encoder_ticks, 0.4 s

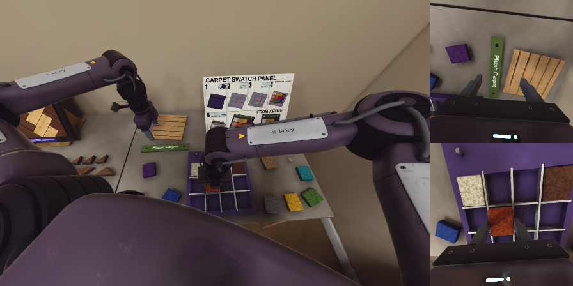R joints 96 -7 -110 104 -64 -2 -6, 306 114 876, 3 9 -100, 44 -90 -7, 54. L joints 117 81 -122 103 -84 3 47, 411 444 941, 0 0 -100, 90 44 0, 85. Torso joints 736. Base. Head 22 55. Camera 122 31 1437, 54 21 -82, 37 -93 0
3146,1972,799,3231,1318,2021,1979,54,3378,2970,662,3217,1096,2077,2580,85,736,0,0,2048,2296,2669

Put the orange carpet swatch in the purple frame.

3137,1940,789,3188,1301,2047,1974,42,3378,2969,662,3218,1096,2077,2580,85,736,0,0,2048,2296,2669
